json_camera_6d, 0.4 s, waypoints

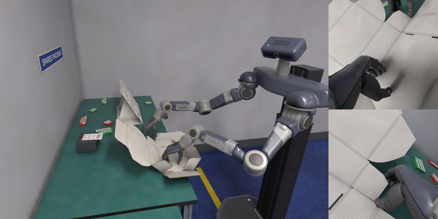R -93 189 1413, 2 96 28, -97 9 -23, 47, tips 14 16 124, 21 78 125, 4 78 125, -12 79 122, -27 81 109. L 49 285 1200, -1 93 38, 96 11 -24, 43, tips 16 -18 124, 21 -76 125, 4 -77 125, -13 -77 121, -28 -79 109. Base. Camera 1552, 1 -93 -38
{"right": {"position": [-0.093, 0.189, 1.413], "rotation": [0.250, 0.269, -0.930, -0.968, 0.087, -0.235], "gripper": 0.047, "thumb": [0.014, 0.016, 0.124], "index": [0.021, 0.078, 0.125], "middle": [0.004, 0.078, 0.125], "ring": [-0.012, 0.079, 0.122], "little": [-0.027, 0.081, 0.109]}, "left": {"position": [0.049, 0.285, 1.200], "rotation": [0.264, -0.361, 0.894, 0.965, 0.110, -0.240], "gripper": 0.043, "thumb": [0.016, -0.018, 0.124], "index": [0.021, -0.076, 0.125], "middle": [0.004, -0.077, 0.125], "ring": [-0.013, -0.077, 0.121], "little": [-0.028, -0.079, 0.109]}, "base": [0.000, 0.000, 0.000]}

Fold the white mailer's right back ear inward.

{"right": {"position": [-0.032, 0.170, 1.413], "rotation": [0.246, 0.297, -0.923, -0.969, 0.082, -0.232], "gripper": 0.048, "thumb": [0.015, 0.015, 0.124], "index": [0.021, 0.078, 0.125], "middle": [0.004, 0.078, 0.125], "ring": [-0.012, 0.079, 0.122], "little": [-0.027, 0.081, 0.109]}, "left": {"position": [0.050, 0.296, 1.205], "rotation": [0.261, -0.358, 0.897, 0.965, 0.106, -0.238], "gripper": 0.028, "thumb": [0.017, -0.024, 0.124], "index": [0.021, -0.077, 0.126], "middle": [0.004, -0.077, 0.125], "ring": [-0.013, -0.077, 0.121], "little": [-0.028, -0.080, 0.109]}, "base": [0.000, 0.000, 0.000]}
